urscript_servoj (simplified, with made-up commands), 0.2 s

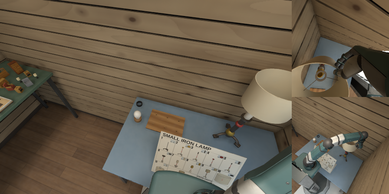R joints 38 34 58 88 77, 544 -330 1280, 25 55 -80, -34 -72 -60, 8, tips 15 30 125, 24 53 126, 6 53 125. Torso joints 742. Base. Camera 13 197 1693, 60 20 -78, 32 -95 0
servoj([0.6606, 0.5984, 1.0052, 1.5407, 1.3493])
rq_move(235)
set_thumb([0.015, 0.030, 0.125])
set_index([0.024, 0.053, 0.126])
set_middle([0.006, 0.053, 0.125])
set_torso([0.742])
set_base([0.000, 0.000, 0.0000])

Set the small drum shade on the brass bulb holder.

servoj([0.6602, 0.5969, 1.0069, 1.5397, 1.3501])
rq_move(255)
set_thumb([0.016, 0.037, 0.123])
set_index([0.023, 0.050, 0.124])
set_middle([0.006, 0.049, 0.123])
set_base([0.000, 0.000, 0.0001])
